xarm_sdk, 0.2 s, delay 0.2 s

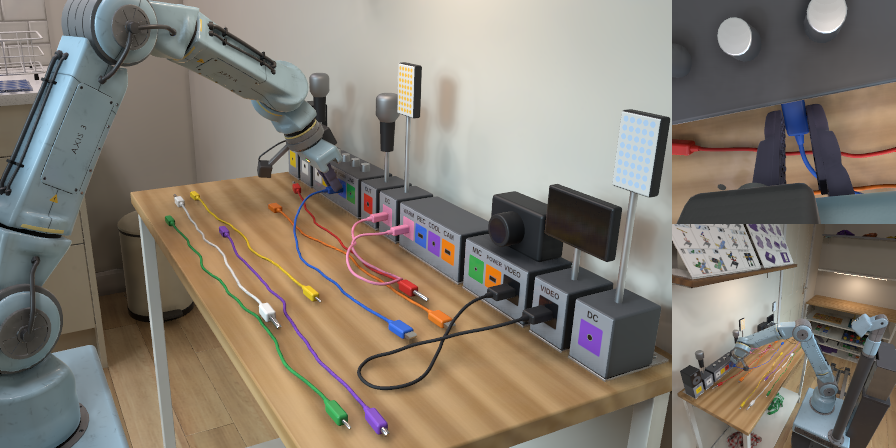R 619 184 855, 48 -2 -88, -3 -100 0, 17. Base. Camera 89 -912 1211, 42 84 -34, 90 -44 -1
arm.set_servo_cartesian([619.3, 183.9, 855.0, -180.0, -28.7, -1.9])
arm.set_gripper_position(196)
base.move(0.0, 0.0, 0.0)

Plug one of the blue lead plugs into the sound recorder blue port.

arm.set_servo_cartesian([623.8, 183.2, 853.8, -179.9, -29.9, -1.6])
arm.set_gripper_position(0)
base.move(0.1, -0.1, 0.0)
